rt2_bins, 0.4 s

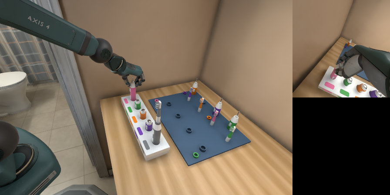R 521 -135 132, 23 23 -95, 74 -68 2, 17, tips 15 31 124, 21 62 125, 4 64 125. Base. Camera 53 -459 485, 70 38 -61, 49 -87 2

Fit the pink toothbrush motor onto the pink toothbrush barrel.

0 128 128 128 128 128 127 198 127 121 129 129 134 129 128 132 128 128 128 128
